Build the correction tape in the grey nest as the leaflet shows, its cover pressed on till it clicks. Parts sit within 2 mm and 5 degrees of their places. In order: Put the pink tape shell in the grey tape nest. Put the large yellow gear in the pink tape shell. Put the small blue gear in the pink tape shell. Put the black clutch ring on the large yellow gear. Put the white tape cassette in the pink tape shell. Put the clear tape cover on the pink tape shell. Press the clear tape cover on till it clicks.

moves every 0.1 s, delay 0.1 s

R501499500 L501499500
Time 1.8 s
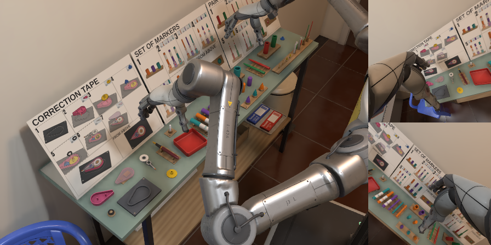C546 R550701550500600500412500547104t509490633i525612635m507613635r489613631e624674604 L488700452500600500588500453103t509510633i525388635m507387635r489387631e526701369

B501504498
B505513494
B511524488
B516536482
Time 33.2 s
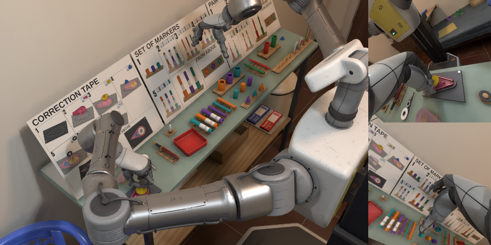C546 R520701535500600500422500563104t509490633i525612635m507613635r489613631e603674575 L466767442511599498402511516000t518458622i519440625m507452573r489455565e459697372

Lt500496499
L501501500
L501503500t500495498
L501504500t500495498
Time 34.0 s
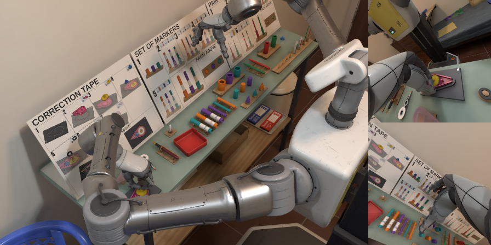C546 R520701535500600500422500563104t509490633i525612635m507613635r489613631e603674575 L466770443511599498402511516000t518458623i519440625m507452573r489455565e459699372

L501502500t499495499
Lt499495499
Lt499495499
Lt499496498
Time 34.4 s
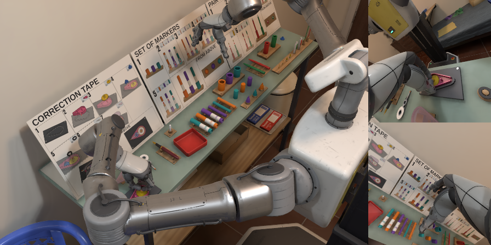C546 R520701535500600500422500563104t509490633i525612635m507613635r489613631e603674575 L466771443511599498402511516000t518458623i519440625m507452573r489455565e459699373

Lt499496498
Lt499496498
Ri499500500m500493500r500498500 Lt499496498
Ri496500500m499472494r499479500 Lt499496498
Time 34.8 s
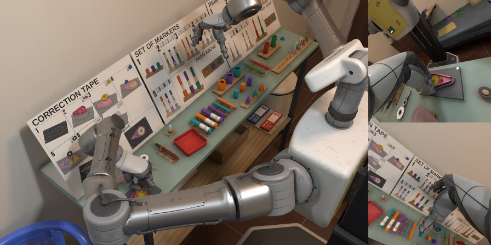C546 R520702535500600500422500563104t509490633i525612635m507613635r489613631e603674575 L466771443511599498402511516000t518458623i519440625m507452573r489455565e459699373

Ri493500500m499446474r499445485 Lt499496498
Ri493500499m500445451r500437458 Lt499496498
Rm501466457r501455444 Lt499495499
Rm501489476r502484457 Lt499495499
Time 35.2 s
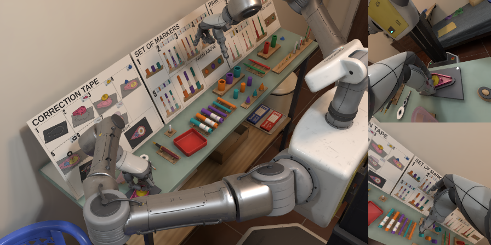C546 R520701535500600500422500563075t509490633i518609635m506552599r488550604e603674575 L466771443511599498402511516000t518458623i519440625m507452573r489455565e459699373

Rm501497492 Lt499495498
Rm500499494r501500494 Lt499496498
R502500501t501504501i500501500 Lt499497498i500503498
R506502505500501500500t501507501i499498500 Lt500499500i500501500
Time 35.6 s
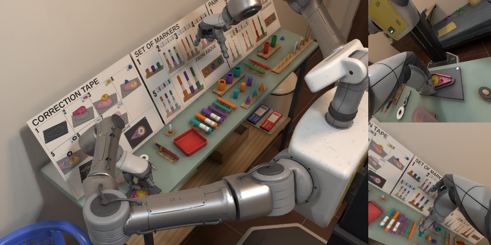C546 R520702535500600500422500563071t509490633i517608636m507547582r490543573e603674575 L466771443511599498402511516000t518458623i519440625m507452573r489455565e459699373

R511505512500502500500t502510501i500494500r500500499 Lt500500501i500499500
R518509522500504500500t502510500i500491500 Lt500501500
R525513532500506500500t502510500i500490500 L501498500i500498500
R533517541500508500500t502509500i500490500 L501492500t500502500e499494503
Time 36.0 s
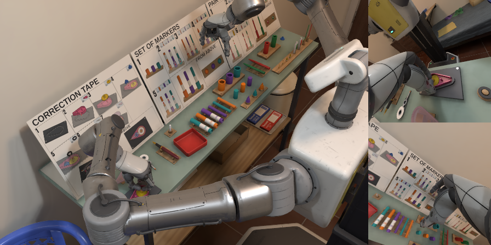C546 R526705543501600500425500567055t511502634i517600636m506547580r490543571e609676577 L466771443511599498402511516000t518458623i519440625m507452573r489455565e459699373

R538520547500509500500t502510500i500490500 L500484499500499500500t499504500i499497500m500500502r500500501
R540521549500509500500t502510500i500491500 L497476492501496500500t499506500i499495500m500501504r500501503
R540522550500509500500t502510500i500490500 L491472483500493501500t499507499i499494499r500501504
R540521550500509500500t502509500i500490500 L482471471500489502500m500501504r500501504
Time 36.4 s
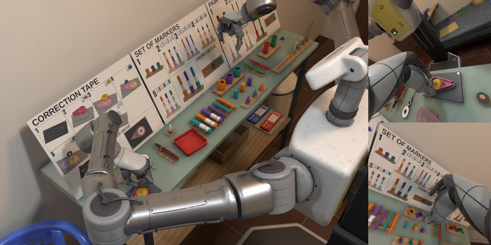C546 R541714563500600500435501576037t513514634i516588636m506547580r490543571e633680579 L464764441511599499401511512002t517463623i519435625m507453576r489456567e460695370

R540521550501509500500t502508500i500489499 L476471462500484501500m499500502
R539521549501509500500t501507500i500489499 L473473456500482501500m499500502r500500502
R539521550500510500500t501507500i500489500 L471474455500481502500m500500502
R539522550500510500500t502509500i500496500 L471474455499481502500
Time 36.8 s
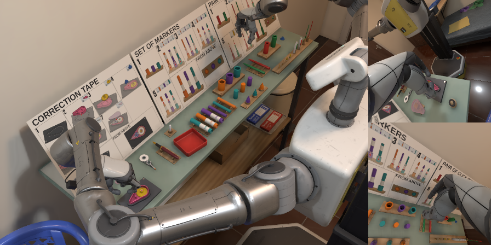C546 R558724586500600500445501584021t514524634i517574635m507547580r490543571e657680574 L454751424508600502401508488008t517467622i518432624m506453579r489457571e466687354

R539522550501509500500t502509500i500496500 L472474456499481502500
R540522551501509500500t500503499i500495499 L472475456499481502500
R540521550501510501500t501513496i502482495m500500497r500501498 L471475456499481502500
R539521550501510501500t500501500i500499500m501500500r499500500 L471474456498481502500
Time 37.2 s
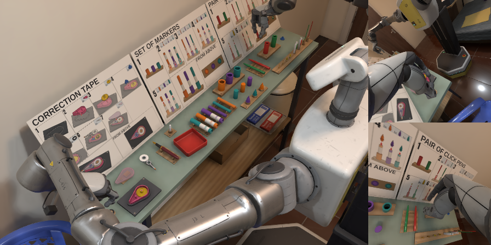C546 R575733608501600499458501591009t516532634i517568635m507547580r490543571e670678568 L441740405505600503408506460008t517467622i518432624m507454580r489456571e475679341

R539522550501510500500t500503500i500498500m500500501 L472475456498482502500
R539523550501509500500t500512497i501491497m500500499r500500498 L474477459498483502500
R539522550501509500500t499498501i499504501m499500500r500500501 L477479463498484502500
R539522550501510500500 L481482469498487501500
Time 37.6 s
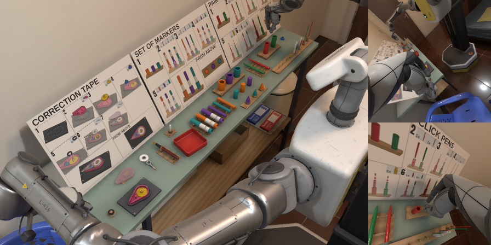C546 R591743630500600500471500596000t517542632i518557632m507547579r489544570e675678565 L429730386502600502423502437008t517467622i518432624m507454580r489456571e481675334

R539522549501510500500r500500502 L485486476499490501500
R536523547501509500500m500500501 L489490484499493501500
R532524542501508500500 L494493489499495501500
R525525533501506500500 L498496494
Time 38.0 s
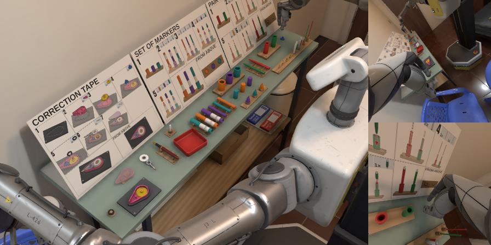C546 R608753652500600499484501599007t516534634i517567635m506547580r489543572e674683567 L423724377501600501432501427008t517467622i518432624m507454580r489456571e483674332

R518525523501504501500
R509521512501503500500 L500500499
R502516503
R499508499501500500500
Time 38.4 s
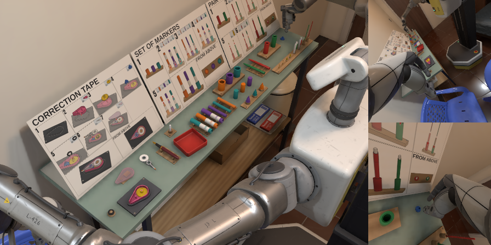C546 R614763661500600499490501599007t516533634i517567635m507547581r489543572e671690570 L422724376500600500433500426008t517467622i518432624m507454580r489456571e483673332

hold
hold
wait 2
R500500499
hold
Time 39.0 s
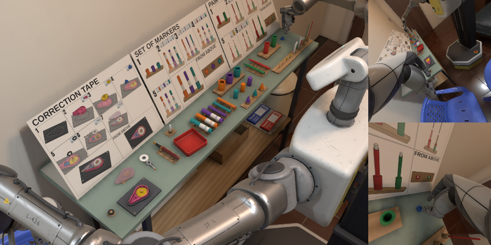C546 R614764660500600500490500599007t516533634i517567635m507547581r489543572e671691570 L422724376500600500433500426008t517467622i518432624m507454580r489456571e483674332

R500499498
hold
hold
hold
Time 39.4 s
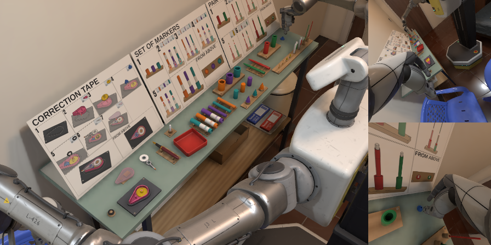C546 R614764660500600500490500599007t516533634i517567635m507547581r489543572e671691570 L422724376500600500433500426008t517467622i518432624m507454580r489456571e483674332

R499504498
R499509496
R499512496
R499512497
R499511497
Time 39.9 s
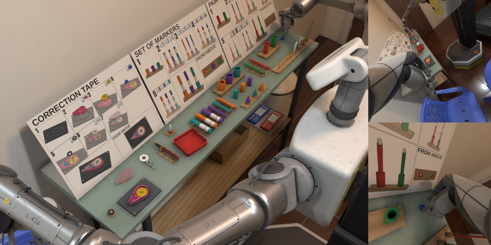C546 R613768659500600500490500599007t516533634i517567635m507547581r489543572e671692570 L422724376500600500433500426008t517467622i518432624m507454580r489456571e483674332

R500509498
R501507499
R501504499
hold
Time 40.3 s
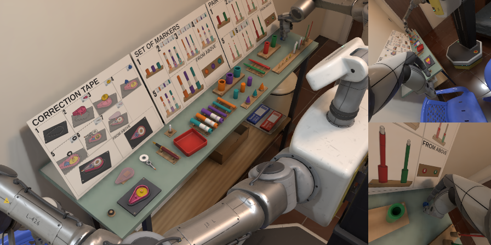C546 R613772659500600500490500599007t516533634i517567635m507547581r489543572e670694571 L422724376500600500433500426008t517467622i518432624m507454580r489456571e483674332

hold
R500499500
hold
Rt500502500i500499500
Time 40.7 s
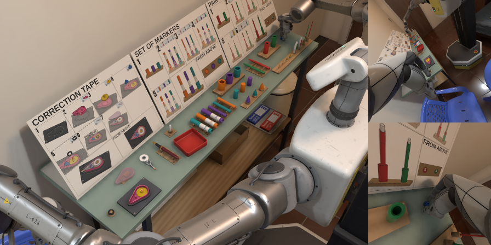C546 R613773659500600500490500599007t516533634i517567635m507547581r489543572e670695571 L422724376500600500433500426008t517467622i518432624m507454580r489456571e483674332

R501499499t501505500i501496500
hold
Rt501505500i501496500
Rt501504500i500496500
Rt501504500i500496500
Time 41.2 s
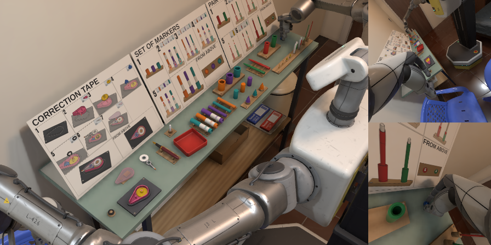C546 R613773659500600500490500599001t516538634i518563635m506547581r489543572e670695571 L422724376500600500433500426008t517467622i518432624m507454580r489456571e483674332

Rt500503499i500497499m500500499r500500499
Rt500505498i500495498m500500496r500500497
Rt500505498
Rt501507498i501494498m500500497r500500497
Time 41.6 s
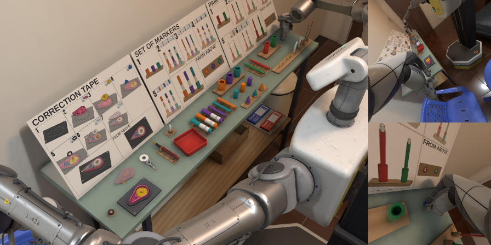C546 R613773659500600500490500599000t517539634i517562635m507547578r489544570e670695571 L422724376500600500433500426008t517467622i518432624m507454580r489456571e483674332

Rt500507498m500500497r500500497
Rt500507498m500500497r500500497
hold
Rt500506499m500500497r500501498
hold
